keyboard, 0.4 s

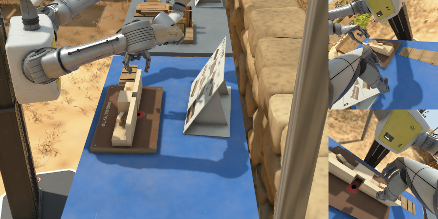R -122 935 1767, 0 100 1, -100 0 4, 52, tips 13 17 134, 25 84 135, 6 85 136, -11 45 69. L 11 950 2093, 0 100 0, 55 0 84, 19, tips 16 -25 122, 17 -76 124, 7 -47 80, -11 -44 71. Camera 1923, -1 54 84, 100 1 0

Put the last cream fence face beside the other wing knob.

R> d4 r24 s24 z5
